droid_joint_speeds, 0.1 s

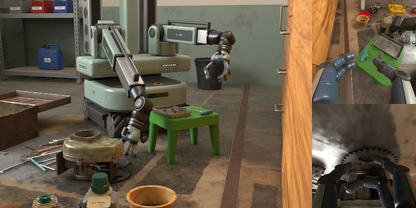R joints 6 64 206 -33 -59 -1, 629 -350 37, 9 -49 -87, 98 19 -1, 22, tips 0 -36 145, 12 29 147, -12 -21 97. L joints 12 88 46 45 -72 14, 609 121 341, 42 -60 -68, -82 -57 0, 40, tips 0 29 145, 12 -28 147, -12 -28 147. Torso joints 18. Camera 1989 -900 585, -87 45 -21, 46 89 0

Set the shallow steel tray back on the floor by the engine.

[-0.04, 0.07, 0.009, 0.27, -0.26, -0.06, 0.85, 0.000, 0.014, -0.005, 0.000, 0.000, 0.000, 0.000, 0.000, 0.000, 0.00, 0.00, 0.000, 0.00, 0.00, 0.00, 0.68, 0.000, 0.000, 0.000, 0.000, 0.000, 0.000, 0.000, 0.000, 0.000, 0.000]
